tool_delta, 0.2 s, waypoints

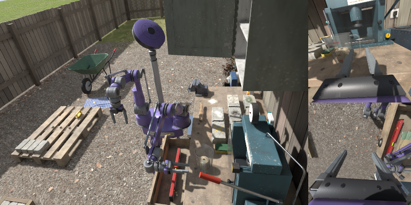R -343 862 1188, 0 100 0, 98 0 -22, 80. L 71 1053 899, 98 0 -19, -19 5 -98, 36. Camera 1304, -7 52 85, 99 13 0

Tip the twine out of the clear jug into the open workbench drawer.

L495501518500500500500
